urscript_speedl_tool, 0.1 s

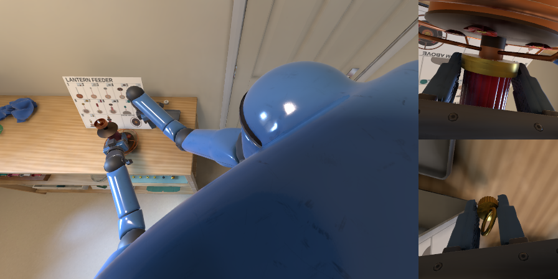R -333 664 494, 0 100 0, 42 1 -91, 26. L -503 655 391, -45 38 81, -88 0 -48, 65. Base. Camera 1584, 0 86 51, 100 0 0

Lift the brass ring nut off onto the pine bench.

speedl(in_tool([0.030, 0.001, 0.146, -0.02, 0.03, 0.24]), a=5) # right
rq_move(254) # right
speedl(in_tool([0.000, 0.000, 0.000, 0.00, 0.00, 0.00]), a=5) # left
rq_move(109) # left
set_base([0.000, 0.000, 0.00])
